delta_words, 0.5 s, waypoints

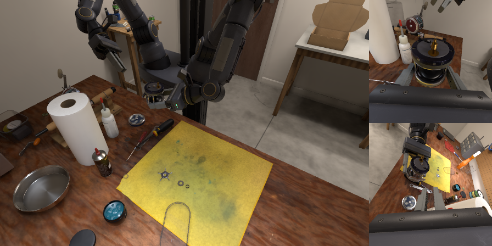R -228 360 665, 59 53 -61, -28 -57 -77, 13. L -108 467 621, -90 34 26, 27 0 96, 69. Base. Camera 594, 0 69 73, 100 0 0

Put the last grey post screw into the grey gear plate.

R left 6 down 6 near 3 tipnear 6 ccw 16 tipleft 32 L right 6 near 3 tipaway 0 close 10 B500500500
